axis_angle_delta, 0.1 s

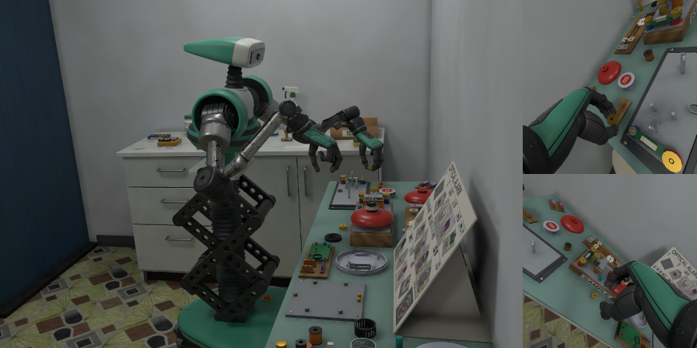R 430 -356 193, 0 0 -100, 100 8 0, 29, tips 15 25 124, 24 69 125, 7 70 126, -10 40 66, -22 39 59. L 549 59 79, 0 0 -100, -85 53 0, 17, tips 15 -31 124, 24 -64 125, 6 -63 125, -10 -43 56, -22 -42 51. Base. Camera 647 -1959 648, -25 93 -28, 97 24 -7

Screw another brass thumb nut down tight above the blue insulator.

right gripper: 3.0; thumb: 0.0 0.0 0.0; index: 0.0 0.0 -0.1; middle: 0.0 0.0 -0.1; ring: 0.0 0.0 0.0; little: 0.0 0.0 0.0
left position: -2.7 0.0 -0.8; rotation: -0.05 0.12 -0.99 4.3; gripper: 0.2; thumb: 0.1 -0.9 -0.2; index: -0.1 0.6 -0.1; middle: 0.0 0.4 -0.2; ring: 0.0 0.0 0.0; little: 0.0 0.0 0.0
base: 0.0 0.0 0.0
